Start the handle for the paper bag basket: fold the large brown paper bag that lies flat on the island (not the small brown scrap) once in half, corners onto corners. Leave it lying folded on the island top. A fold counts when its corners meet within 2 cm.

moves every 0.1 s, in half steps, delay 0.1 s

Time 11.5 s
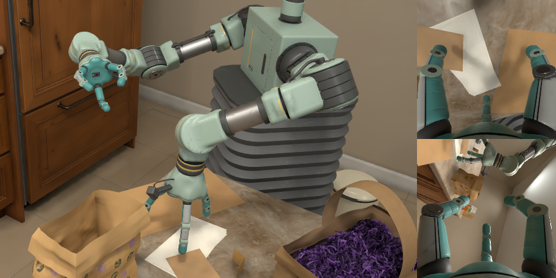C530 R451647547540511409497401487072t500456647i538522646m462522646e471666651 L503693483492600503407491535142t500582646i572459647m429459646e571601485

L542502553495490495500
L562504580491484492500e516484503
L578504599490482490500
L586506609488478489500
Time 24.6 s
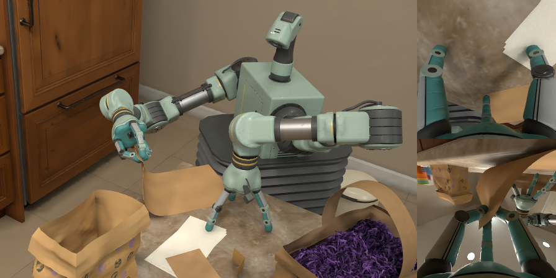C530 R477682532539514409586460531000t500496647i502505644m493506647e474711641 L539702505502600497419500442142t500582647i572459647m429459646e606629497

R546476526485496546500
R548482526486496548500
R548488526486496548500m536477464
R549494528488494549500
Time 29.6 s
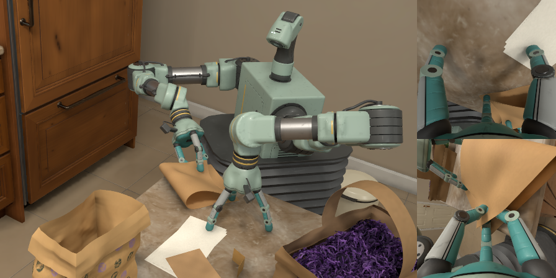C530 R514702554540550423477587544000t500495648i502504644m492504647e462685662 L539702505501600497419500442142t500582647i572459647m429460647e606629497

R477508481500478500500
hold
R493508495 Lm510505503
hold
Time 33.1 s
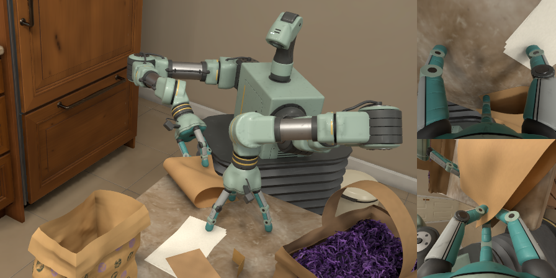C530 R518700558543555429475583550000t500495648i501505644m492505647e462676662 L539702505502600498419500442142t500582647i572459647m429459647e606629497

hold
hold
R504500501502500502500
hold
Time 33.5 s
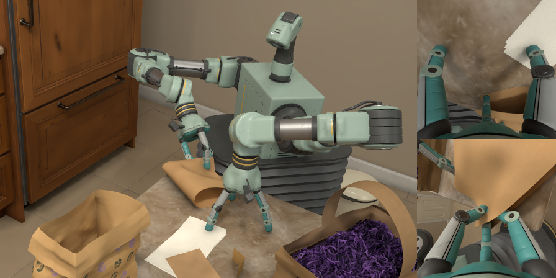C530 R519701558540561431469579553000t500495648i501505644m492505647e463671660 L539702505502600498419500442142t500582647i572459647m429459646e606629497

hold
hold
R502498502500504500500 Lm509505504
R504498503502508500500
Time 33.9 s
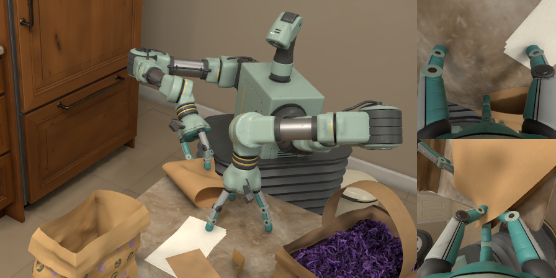C530 R519701558539561431469579553000t500495648i501505644m492505647e463671659 L539702505502600498419500442142t500582647i571459647m429459646e606629497

R504500503502514498500
R505502503504518499500
R505504503502518498500
R504506501502514500500
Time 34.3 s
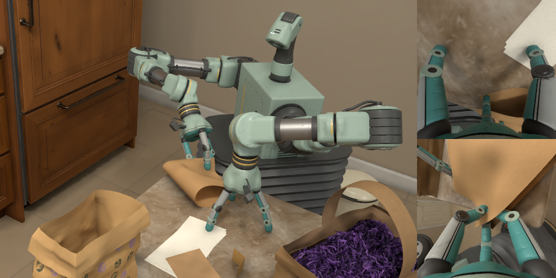C530 R520702558535562430474579556000t500495648i501505644m492504647e463670659 L539702505502600498419500442142t500582647i572459647m429459646e606629497

R504508501502508500500
R502508500
R496510497502498500500
R493508495502492500500e500498500
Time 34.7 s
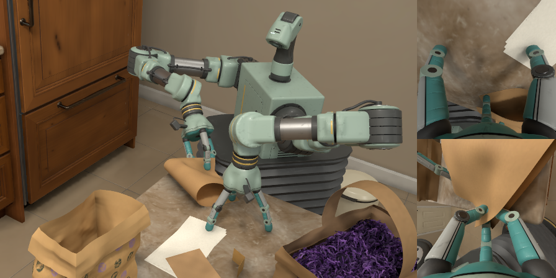C530 R520702558531562428477578558000t500495648i501505644m492504647e463669659 L539702505502600497419500442142t500582647i572459647m429459647e606629497

R487508491502488500500
R484508489502488502500
R485508491500490502500
hold
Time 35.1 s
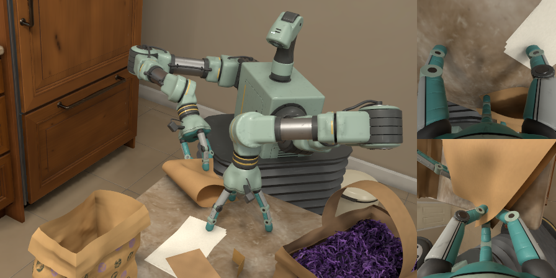C530 R518702557535562430473578556000t500495648i501504644m492504647e463669659 L539702505501600497419500442142t500582647i572459647m429460647e606629497

hold
R498508500502500500500
hold
hold
hold
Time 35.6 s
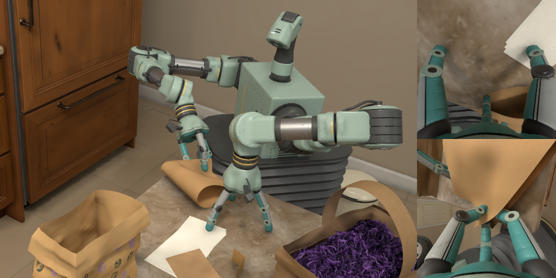C530 R518702556537562431473578556000t500495648i501504644m492503647e463669659 L539702505501600497419500442142t500582647i572459647m429459647e606629497

L504498501498500500500t500491500i492505500m510505501
L504488499500500500500t500488500i489506500m511506500
L508474491t500489499
L510458482t500492500i492504499m510505500
L505438476t500494500i492505499m509505500
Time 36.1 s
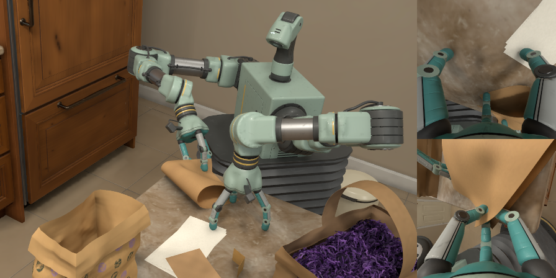C530 R517702556537562431473578556000t500495648i501504644m492503647e463669659 L539701504501600498419500442125t500570647i561465647m439465647e607629497

L497422475t500495500i491505500m510506500
L484410480t500495500i490506500m510506500
L474406489t500494500i490506500m510506500
L462416509500502500500t500492500i491505500m508505500
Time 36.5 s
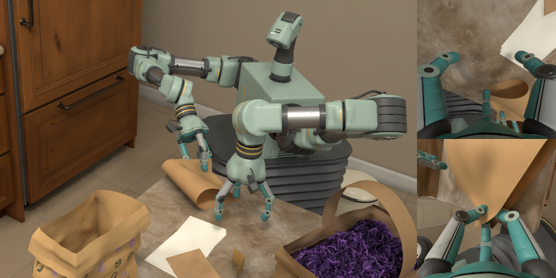C530 R517702556537562431473578556000t500495648i501504644m492503647e463669659 L539691500501600498419500442103t500563647i551470647m450471647e608623501

L453434531500504500500t500492500i496502500m504502500
L443460558502506500500t500492500i497502500m502501500
L438480577502506500500t500501500i499501500
L433492589502508502500t500495500i488507498m513507498e425478505
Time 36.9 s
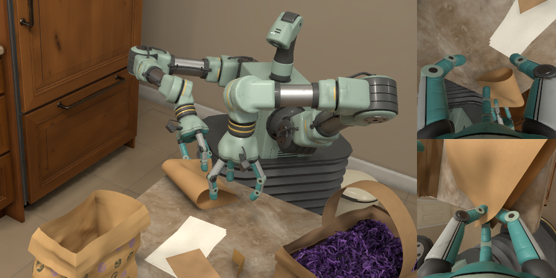C530 R517702556537562431473578556000t500495648i501504644m492503647e463669659 L532679503502600498418500443086t500553647i543475647m457475647e601615506

L430498594502508502500t500498500i499501500m501501500e421490496
L430498596504508503500t500496500m498499500e417494496
L432500594504508503500t500497500e412500492
L437498589e415502495
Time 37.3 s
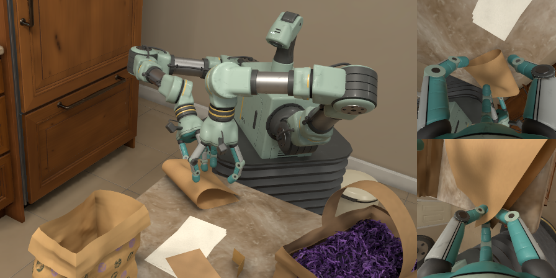C530 R517702556537562431473578556000t500495648i501504644m492503647e463669659 L521679517501600498416500447078t500550647i539477647m461477647e589612507

L445500581504506503500e420508494
L457498563e435508497
L471498543
L485498525502502500500
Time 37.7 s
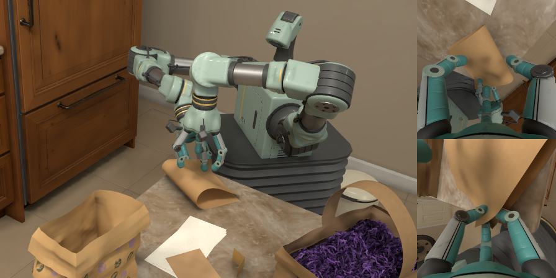C530 R517702556537562431473578556000t500495648i501504644m492503647e463669659 L511679530501600499414500449079t500548647i541476647m459476647e577612506

L493498513
hold
hold
hold
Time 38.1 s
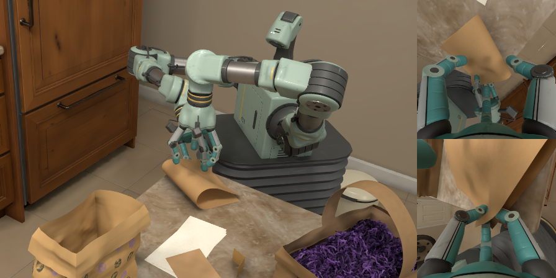C530 R517702556537562431473578556000t500495648i501504644m492503647e463669659 L509679533501600500413501450079t500548647i541476647m459476647e574612507

L500506500500500502500t500496500i496502500m504502500
L500516500t500488500i489506500m510506500
L500536500497502504500t500488500m510506500
L498550500497502505500t500487500i489506500m510506500
L493560496497502505500t500495499i495503499m505503499
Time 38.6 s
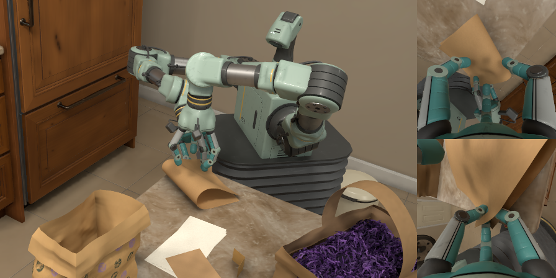C530 R517702556537562431473578556000t500495648i501504644m492503647e463669659 L509681533500600500413500450061t500538647i533481647m466480647e574613506

L487564493497500505500t500485495i482510493m518510494
L480558490t500498500i498501500m502501500
L474550487t500489497i488507496m512507496
L470540486t500505502i506497503m495497503
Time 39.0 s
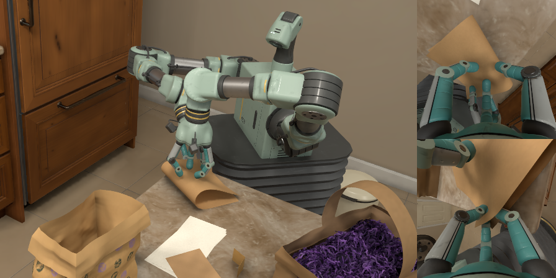C530 R517702556537562431473578556000t500495648i501504644m492503647e463669659 L507691532497600498413496451033t500525644i520488644m479488644e571616503

L469532483i505497502
L471524484m493496503
L473518484t500502501m495498502
L476516487
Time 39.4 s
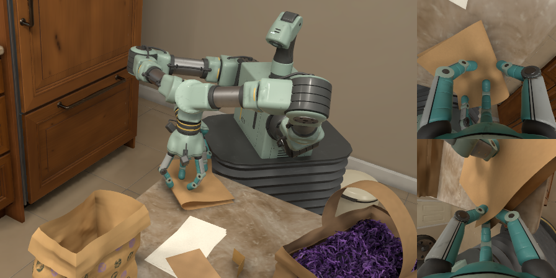C530 R517702556537562431473578556000t500495648i501504644m492503647e463669659 L502697529497600498413496451043t500530646i525486646m475484647e566619502

L480514490m499502500
L487516495
L492516498m501503499
L496516499m502503499
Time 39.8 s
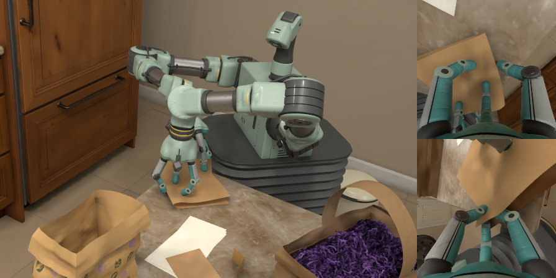C530 R517702556537562431473578556000t500495648i501504644m492503647e463669659 L499700527497600498413496451046t500530647i525485646m471483648e563620502

L498514500m502503499e489514492
L500512500m502503499
L500512500
Li500501500m502504500
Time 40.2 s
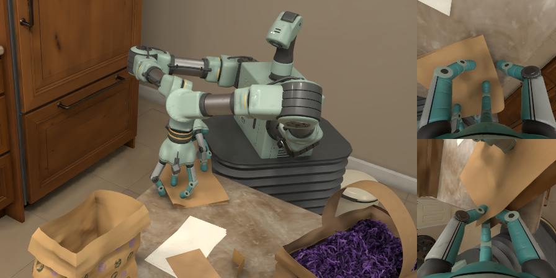C530 R517702556537562431473578556000t500495648i501504644m492503647e463669659 L498702527496600498413496451046t500530647i526484647m472483646e562621501

Lm503504500
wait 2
L502490500i499501501m503505501
L502468502500502500500
L495448503500504500500
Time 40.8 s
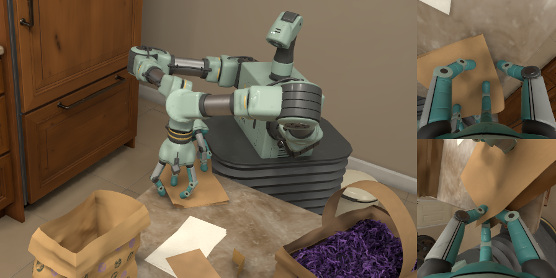C530 R517702556537562431473578556000t500495648i501504644m492503647e463669659 L498702527497600499413497451046t500530647i527485646m473484646e562622501

L485434505500510502500m503504499
L467442510498520502500m500499500e478488516
L453458511498528502500m499497500e459502512
L449476510498528500500i500499500e451510509
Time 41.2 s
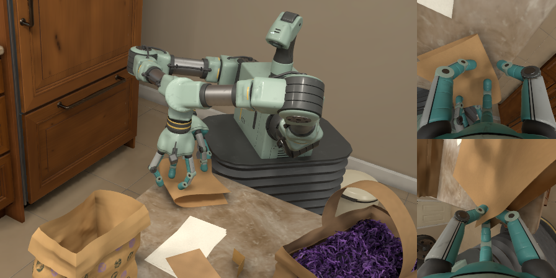C530 R517702556537562431473578556000t500495648i501504644m492503647e463669659 L496693527496600499411496455042t500530647i526486647m476488647e562618503

L455486509500526500500
L472492507
hold
hold
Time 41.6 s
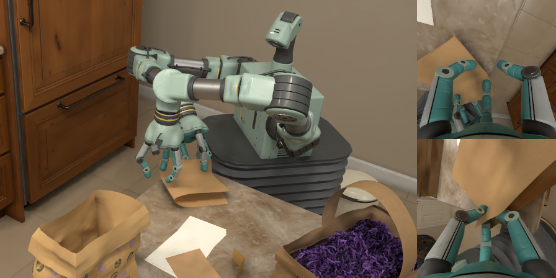C530 R517702556537562431473578556000t500495648i501504644m492503647e463669659 L489691528496600499405496468043t500530647i526485647m475485647e556620505

hold
hold
Lt500508500i507496500m492495500
Lt500517500i515492500m485491500
Lt500523500i521488500m479488500
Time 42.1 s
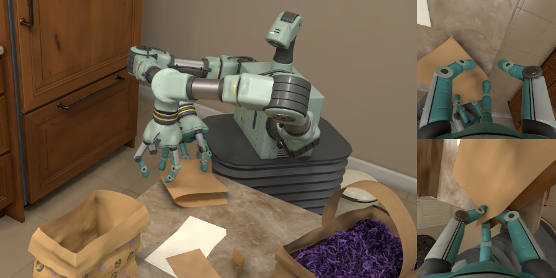C530 R517702556537562431473578556000t500495648i501504644m492503647e463669659 L488691528496600499405496469052t500535647i529483647m471483647e556620505

Lt500525499i523487499m477487499
Lt500526499i524486499m476486499
Lt500527499i524486499m476486499
Lt500520500i518490499m483490499
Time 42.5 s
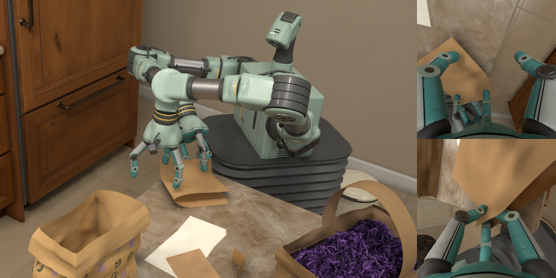C530 R517702556537562431473578556000t500495648i501504644m492503647e463669659 L488691528496600499405496469118t500567647i558467647m442467647e556620505

Lt500509500i509495499
Lt500503500m497498500
hold
hold
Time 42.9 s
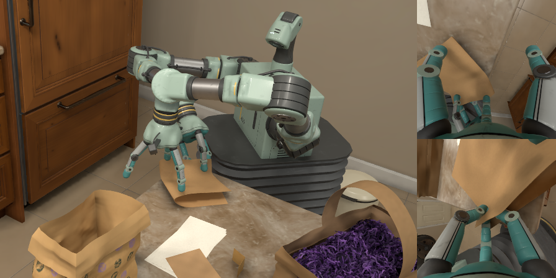C530 R517702556537562431473578556000t500495648i501504644m492503647e463669659 L488691528496600499405496469142t500582647i571459646m429459646e556620505

R497508504502494502500 L496496501500494500500t500499500
R495508505502486502500 L495496497498488500500t500499500e489510496
R486508507502474502500 L500498488498476500500
R480508510502462500500 L512498480500464500500e508518481
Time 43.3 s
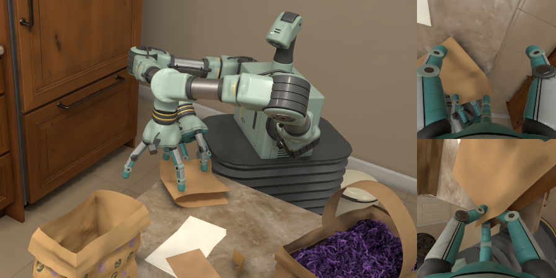C530 R517702556539563432470578555000t500495648i501504644m492503647e463669659 L488690528496600499406496466142t500582646i571459646m429459646e555620505

R476508509500454500500 L524498472500456500500e520514480
R476506507500450500500i472480470m537481465 L531498467500452500500
R475506503498448500500 L537498467500450500500
R476506499500448500500 L540498465500450500500
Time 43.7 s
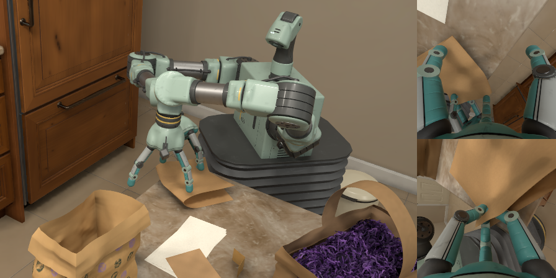C530 R514702557554563444458578547000t500493648i500503643m491502646e463673658 L491691523496600498417496445142t500582646i571459646m429459646e558622502

R479506492500448500500 L544498464500450500500
R483504484500450500500i473481471 L547498460500452500500
R487504483498458500500 L542496466500460500500
R489504485498468502500 L534498474500472500500
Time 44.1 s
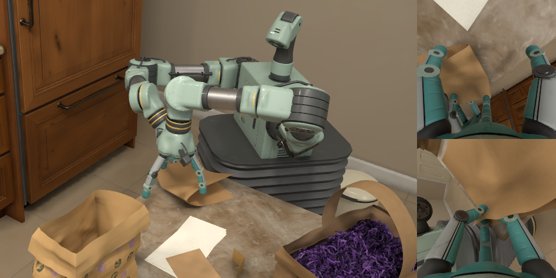C530 R511702556567563461447578534000t500494648i498504642m490501647e465676650 L498691517497600497435496424142t500582646i571459646m429459646e565623499

Ri477480473 L519496486498484500500
R496504497500490502500i477480474
hold
L502498502
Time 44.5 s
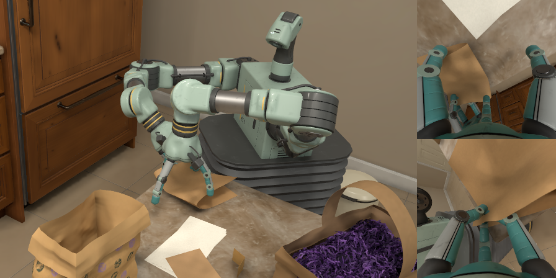C530 R510702555571562468444578527000t500494648i496504641m488500647e467675644 L501690514497600496442495419142t500582646i571459646m429459646e570624497

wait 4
R500504500
hold
L496500509500506500500
L489504516500516500500
L478508526500528500500
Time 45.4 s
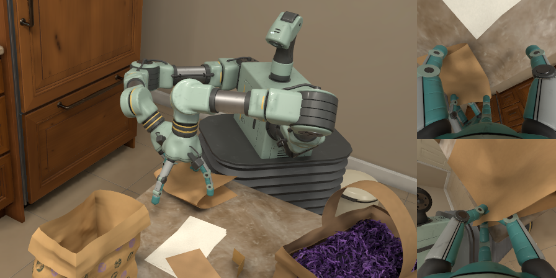C530 R510702555571563469444578527000t500494648i496504641m488500647e467675643 L501691515497600496442495419142t500582646i571459646m429459646e570623498

L471514531500536500500
L470522527500532500500
L476532518500524500500e462518496
L482538507500514500500
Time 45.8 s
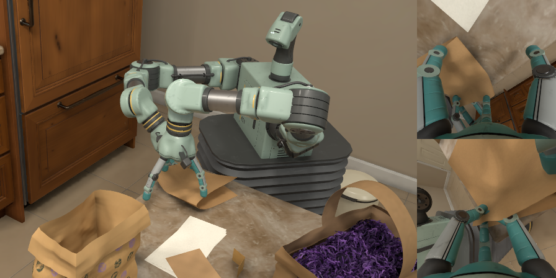C530 R510702555571563469444578527000t500494648i496504641m488500647e467675643 L497693519497600497429496429142t500582646i571459646m429459646e565623499

L488540500
L493536496
L496530497
L498522500
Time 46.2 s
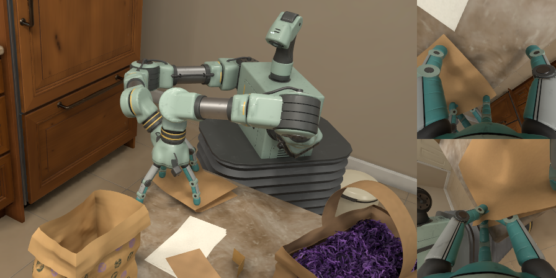C530 R510702555571563469444578527000t500494648i496504641m488500647e467675643 L494699519497600497425496434142t500582646i571459646m429459646e561626498

L500516500
hold
Lm501502501
Lm501503501
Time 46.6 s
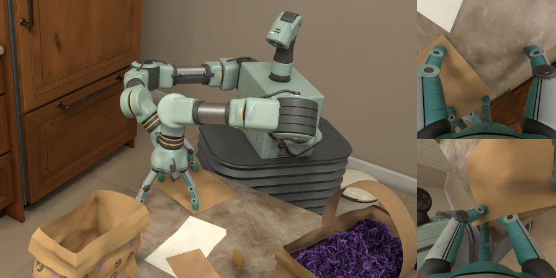C530 R510702555571563469444578527000t500494648i495504641m488500647e467675643 L494702519497600497425496434142t500582646i571459646m428457646e560628497

Li500500501
Lm502503501
hold
R502502502500502502500t500531477i480484478m536484469 Lm501504501
R503500505500504502500t500514488i494493492m521492485 Li499499500
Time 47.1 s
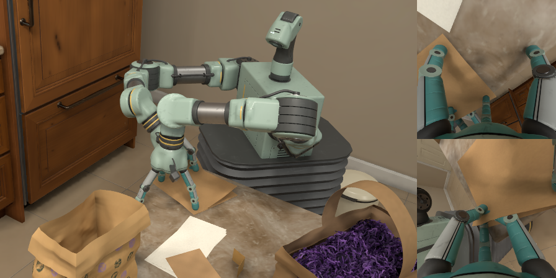C530 R510702555571563468444578527000t500494648i495504641m488500647e467675643 L494702519498600497425496434142t500582646i571459647m429458646e560628497

R503498505500506502500t500493497i515502503m500504497
R505496507500508500500t500486499i522507506m492508500
R505492507498508500500t500486500i525510508m491511502 Lm502504502
R503492505498510500500t500488500i524509507m494510502 Li500501500
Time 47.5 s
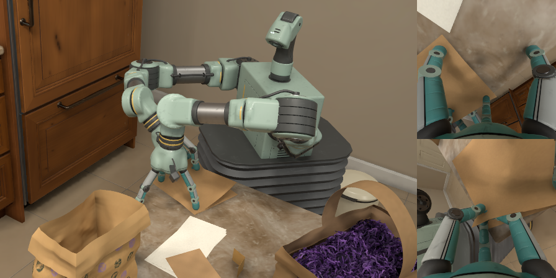C530 R510702555570563467444578529005t500487646i502504641m487502645e466675644 L494702519498600498425497434142t500582646i571458647m428458646e560628497

R502494502500510500500i521509506m496508502 Lm502504502
R500496502500510500500t500500501i519508504m496507501
R500496502500508500500t500501500i508505503m499504501 Li499501500
Rt500508497i491497497m509496496
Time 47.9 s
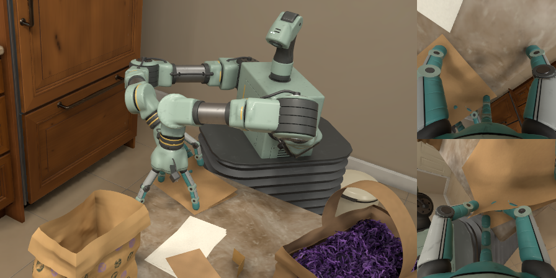C530 R511701555569563463446578532026t500476646i519508645m484509645e466674647 L494702519497600498425497434142t500582646i571458646m429459647e560628497

R495498505500506500500t500515493i480491491m517490491
R485496511500508500500t500516492i476489487m520488487 Li499501501
R470490527500512502500t500510496i485492492m512492493 Li499502501m503503501
R448484545498518502500t500504500i496497499m503498500
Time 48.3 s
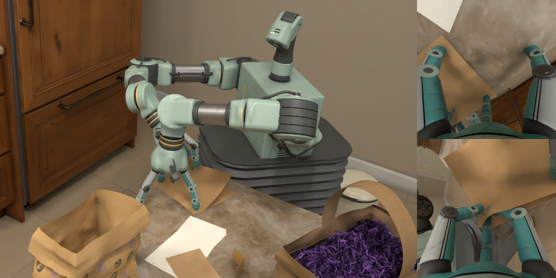C530 R510701556567563461447578534001t500486642i506504640m496503639e465675648 L494702519497600498425497434142t500582646i571457646m428460647e560628497

R431476562498522500500t500500501i500499501m500501502 Li500504501
R423468570498522500500t500500501i501501502m499502503
R425458571500520500500t500499501i501501502m498503503 Lm504499501
R434454564500518500500t500498501i502501501m498503502 Li499504502m504499502
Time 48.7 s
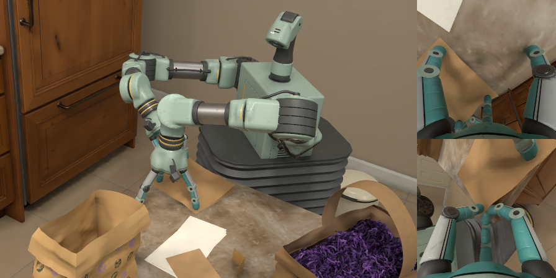C530 R500698563562563453451578538003t500486644i508504643m494502642e462674660 L493702519497600498425497433142t500582646i572458646m428462646e560628497

R451456553t500493502i510506503m489507503 Li498503502m504498501
R465464540500508500500
R479476524500504500500 Li497503501m504498501
R489486512m496502501 Lm504498501
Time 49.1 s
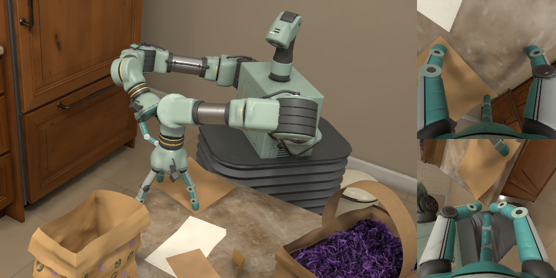C530 R491692572558563448454578542019t500481646i515508646m486508646e462670671 L493702519497600498425496433142t500582646i573460647m429460647e560628497

R497494505
Li496501502
Lm505499502
hold
hold
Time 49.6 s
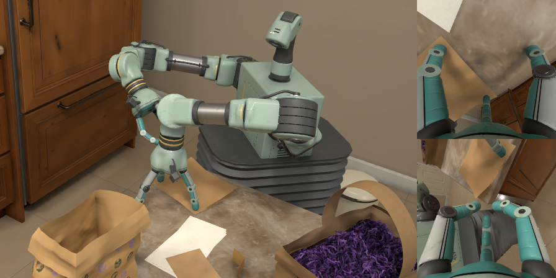C530 R489690573558563448454578543025t500479646i518510646m482510646e462669672 L493702519497600498425496434142t500582646i572460647m428458646e560628497

L509504498500496502500
L513504495498488502500i495501501
L525504489498476502500m505501501
L533504486498468500500m505502502
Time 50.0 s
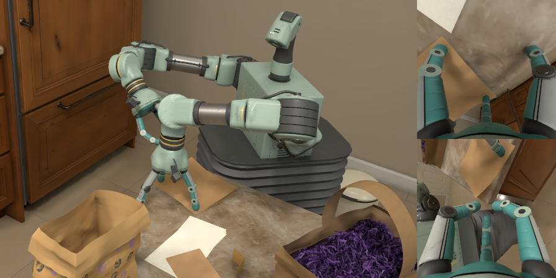C530 R489690573558563448454578543025t500479646i518510646m482510646e462669672 L494702518497600497427496431142t500582646i571461647m428457646e561628497

L534504484500466500500i496499501m506503502
L529502487500472500500
L520494494500482502500m507504503
L511482498i496499501
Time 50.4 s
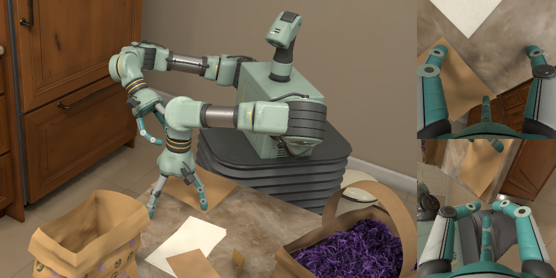C530 R489690573558563448454578543025t500479646i518510646m482510646e462669672 L499702516498600497440497420142t500582646i571460646m428457646e565628495

L506458499i497499501
L502438500i498499501
L502432502i501500500m500501500e505476515
L501440504i503500499m496499498
